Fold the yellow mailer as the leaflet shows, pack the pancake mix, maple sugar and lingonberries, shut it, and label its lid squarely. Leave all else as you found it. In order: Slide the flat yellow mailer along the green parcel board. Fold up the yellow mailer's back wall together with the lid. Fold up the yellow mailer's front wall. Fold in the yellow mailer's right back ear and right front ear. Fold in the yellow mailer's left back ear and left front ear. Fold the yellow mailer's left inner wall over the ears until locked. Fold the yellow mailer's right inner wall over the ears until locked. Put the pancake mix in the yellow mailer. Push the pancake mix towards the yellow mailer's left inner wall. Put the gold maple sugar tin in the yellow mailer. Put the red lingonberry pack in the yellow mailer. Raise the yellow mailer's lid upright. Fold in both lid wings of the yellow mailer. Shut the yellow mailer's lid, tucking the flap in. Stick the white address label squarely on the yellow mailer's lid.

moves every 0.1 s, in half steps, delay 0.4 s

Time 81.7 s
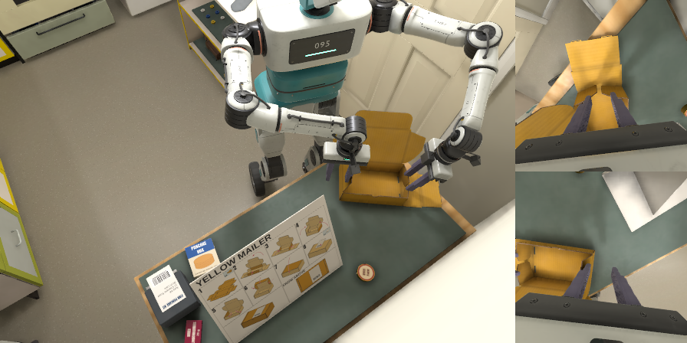C561 R557758388500600500401500510050e484681399 L618771391474597501491499400045e655681458

R517554497501500516500
R508556497502500519500
R501554498502500519495
R494550499500500515500
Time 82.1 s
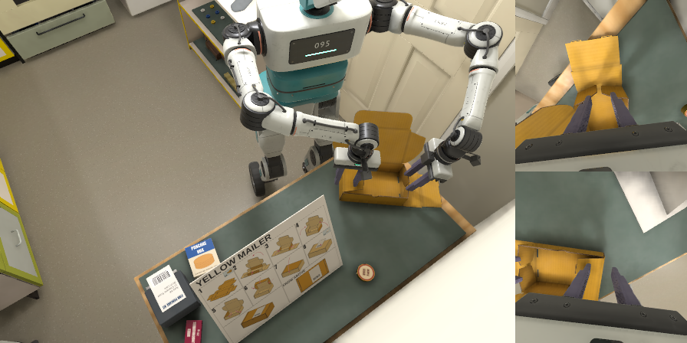C561 R565765387497600500401497510050e494685400 L618771391474597501491499400045e655681458

R491542500500500509500e524518509
R494528499500500504500
hold
hold
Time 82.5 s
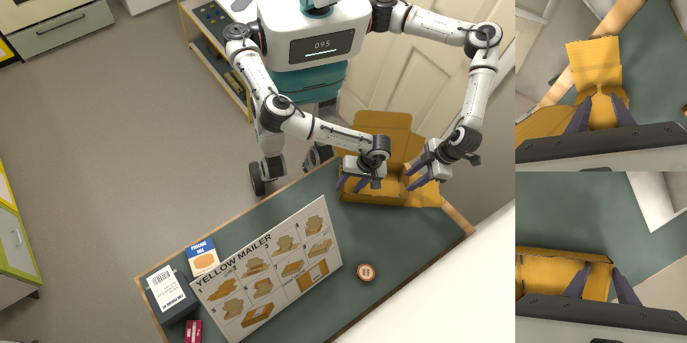C561 R567776387484599502402484510054e507693404 L619771391474597501491499400046e655681458

hold
hold
hold
R497508497500500500490
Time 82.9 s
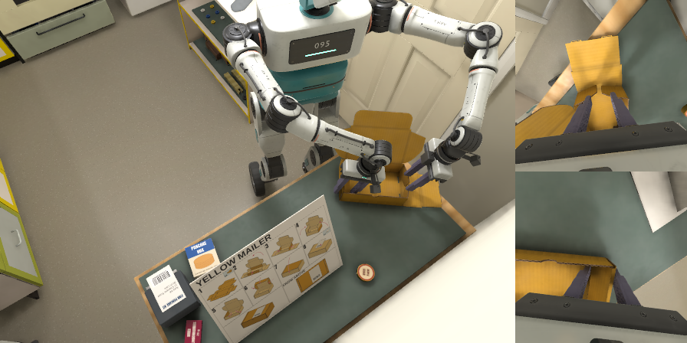C561 R565781387479598502403479510049e510695406 L619771391474597501491499400045e655681458

R491510496501498498490
R491508496500498496479
R497504497500500491490
R502504496499500488490
R502502496500500487490
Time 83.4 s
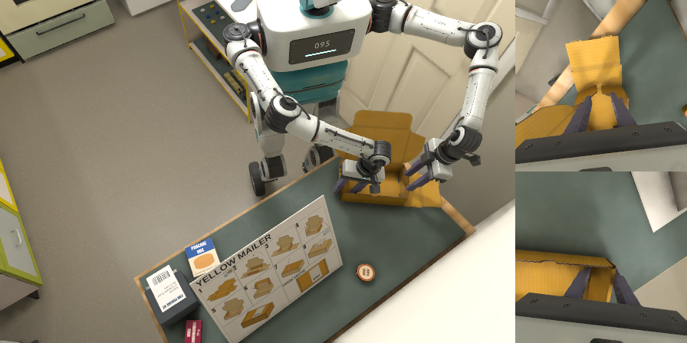C561 R565782387480598502403479510048e510695405 L619771391474597501491499400045e655681458

R501502498500500485490
R499502497500500487500
R502504496500500487490
R501506498499500488500
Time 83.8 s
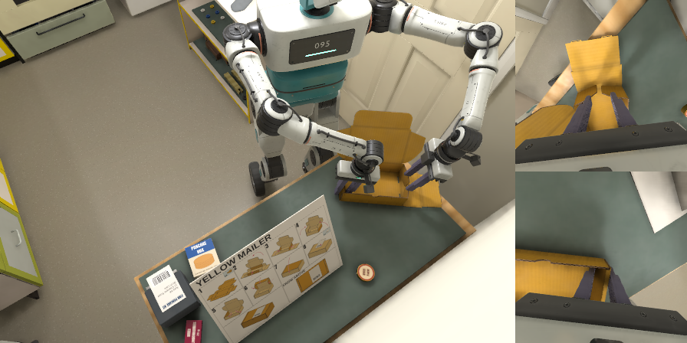C561 R564783387487599501401487510028e504694403 L619771391474597501491499400046e655681458

R503506499499500493497
R503504499501500498500
hold
hold
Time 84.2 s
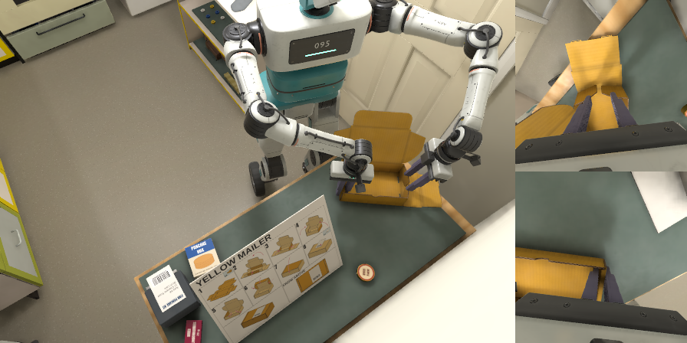C561 R563783387498600500401498510012e495694400 L619771391474597501491499400046e655681458

R504508500 L496496498503502499500
R504510500 L489478495503510499475
R504510500500500500496 L470464488500542500500
R502506501500500500495 L456462491497576501465
R502504501501500498495 L446474497486592507500
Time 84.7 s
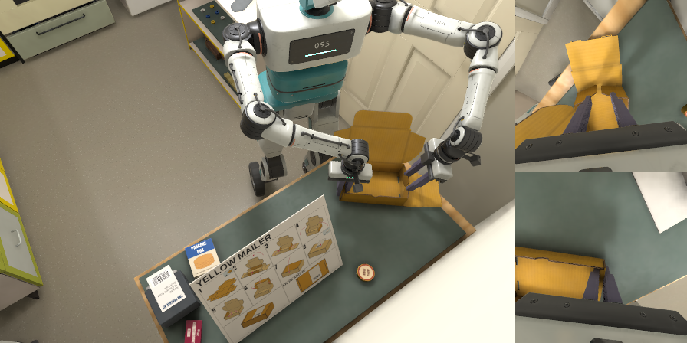C561 R563783387500600500400500510010e493694400 L618771391474597501491499400046e655681458

L446488503474594514474
L449494510467594520500
L449494510463592523493e518512517
L447496509463588523500
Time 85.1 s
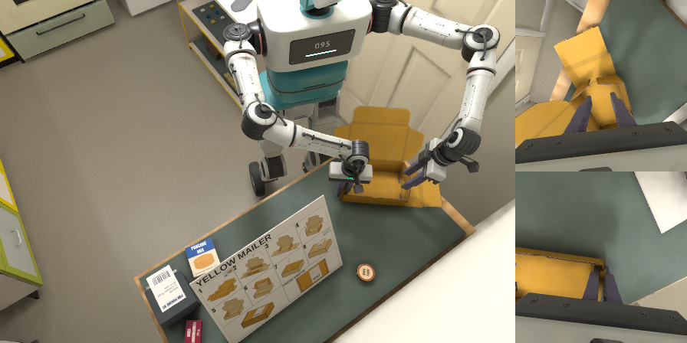C561 R564784386500600500400500510010e493695400 L613764389476597509461499408035e650680453

L467498505477554516500
L490500502492518507500
L500500500499502502500
L500502500
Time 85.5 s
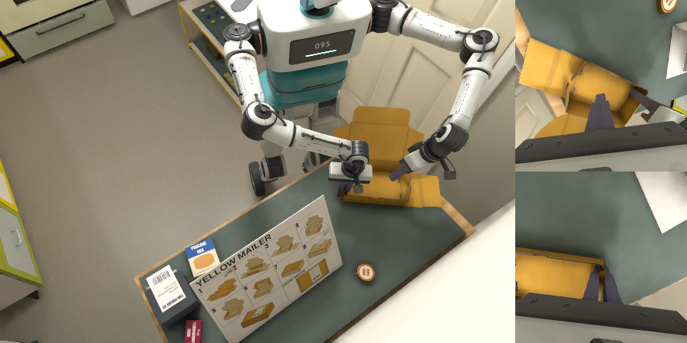C561 R564784386500600500400500510009e493695400 L601762391469595506413474459000e652682454

R500500500500500500500 L500500500500500500500
hold
hold
hold
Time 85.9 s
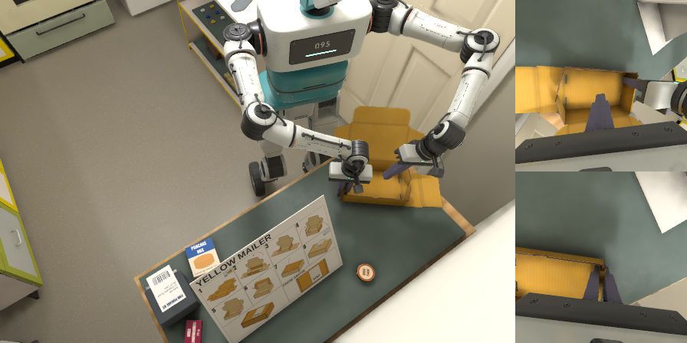C561 R564784386500600500400500510009e493695400 L597762392464593504408465485000e653684455

hold
R499502502 L450506517490524508500
L400510535481546518500
L388512543486534516500
L397514541495512511500
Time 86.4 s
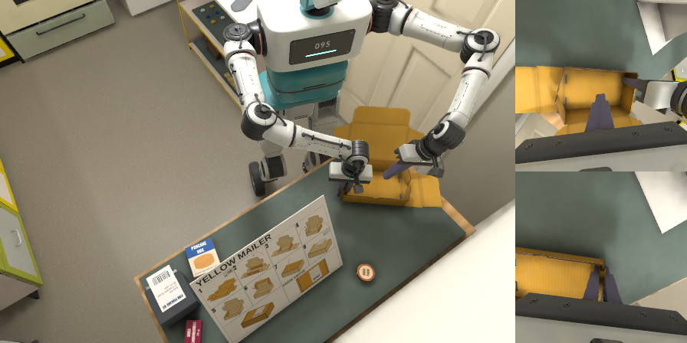C561 R564784386500600500400500510009e493695400 L597761392464593504408465485000e653684455

L418522535501502507500
L443532524502500505500
L472536513
L496538505
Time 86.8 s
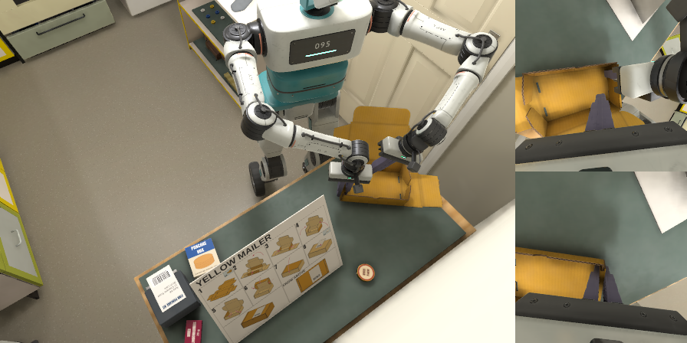C561 R564784386500600500400500510009e493695400 L580763398457590504410457508000e653687454

L507540499
L512554499
L513556500e497512497
Le495508496
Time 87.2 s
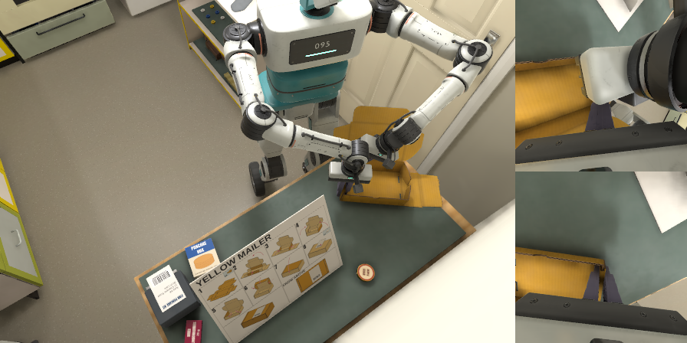C561 R564784387500600500400500510009e493695400 L567769403453588505412453509000e650690451

hold
hold
hold
R500502500 L510552502
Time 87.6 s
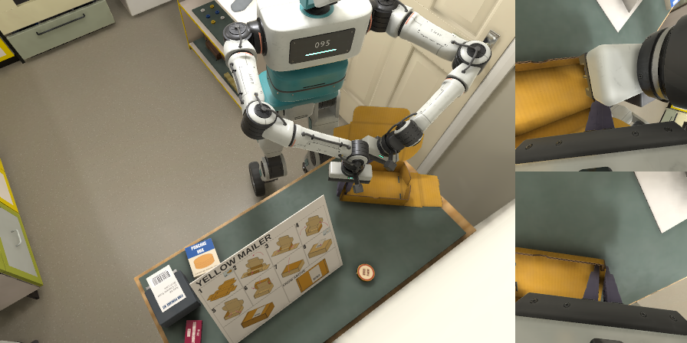C561 R564784387500600500400500510009e493695400 L567770403450586505414450509000e651692452

L513554501
L513554501
hold
hold
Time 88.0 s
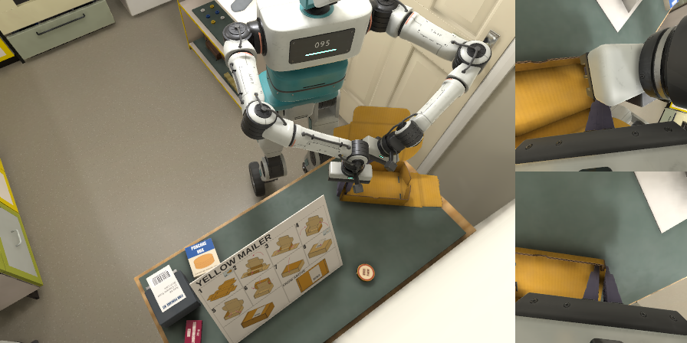C561 R564784387500600500400500510009e493695400 L567770403449586505414449509000e651692452

hold
hold
hold
hold
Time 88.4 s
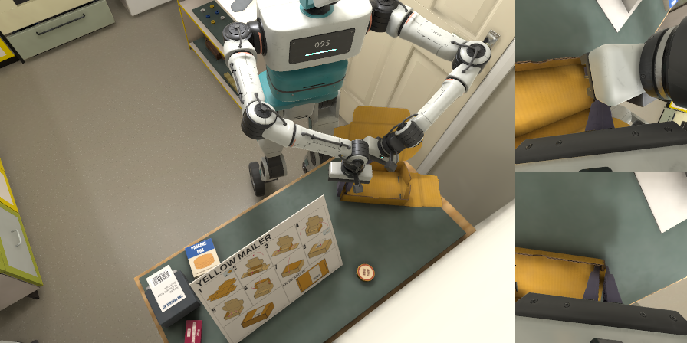C561 R564784387500600499400500510009e493695400 L567770403449586505415449509000e651693452

R500502500502500501510
R500502500502500501503
hold
hold
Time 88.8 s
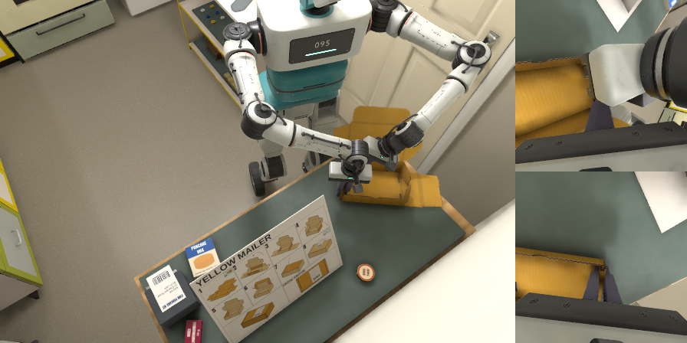C561 R564784387500600499400500510009e493695400 L567770403449586505415449509000e651693452

hold
hold
R502502496
L510552502
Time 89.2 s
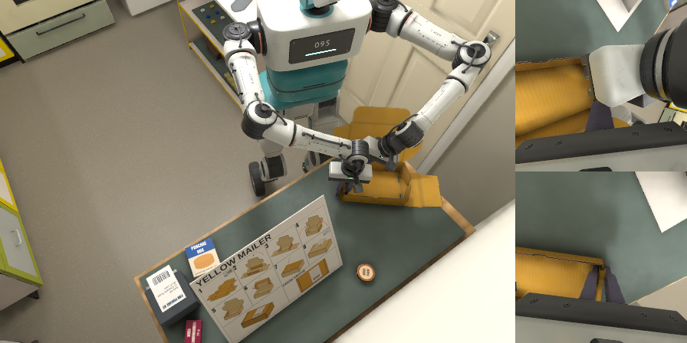C561 R563784387500600500400500510019e493695400 L567771403449586505415449509000e651693452

hold
hold
hold
hold
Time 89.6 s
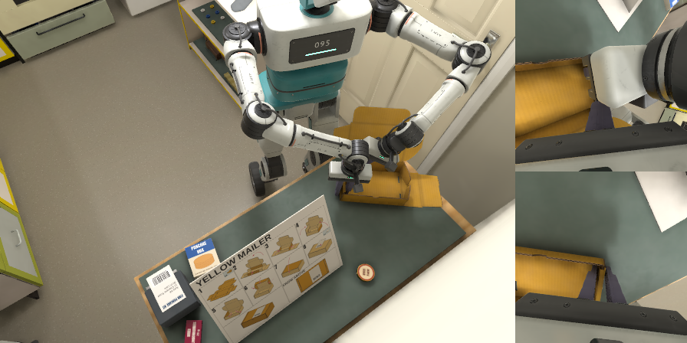C561 R564784387500600500400500510019e493695400 L567771403449586505415449509000e651693452

hold
R500504496
R501504494
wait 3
R499504497
